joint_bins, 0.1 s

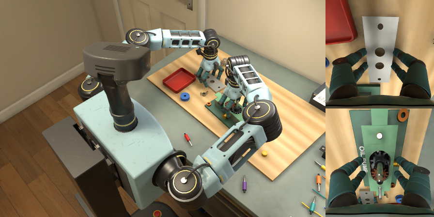R joints 103 7 -110 70 -71 78 63, 524 -3 66, 0 0 -100, -100 9 0, 69, tips 19 -43 131, 19 43 131, -19 43 131, -19 -43 131. L joints 96 27 -110 61 -77 78 26, 600 206 28, 0 0 -100, 100 -10 0, 53, tips 19 35 131, 19 -34 131, -19 -34 131, -19 34 131. Torso joints 660. Base. Camera -168 -531 1033, 37 56 -75, 77 -63 -9

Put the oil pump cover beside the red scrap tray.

128 128 128 128 128 128 128 144 128 132 128 128 125 128 128 124 128 128 132 128 128 128 128 128 128 128 128 86 128 131 128 128 125 130 128 124 130 128 132 130 128 128 128 128
